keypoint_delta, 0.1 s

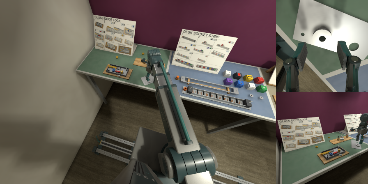R 102 704 555, 0 100 0, 70 0 72, 54. Camera 1642, 0 86 50, 100 0 0

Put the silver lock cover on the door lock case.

R500528501500500500500500500
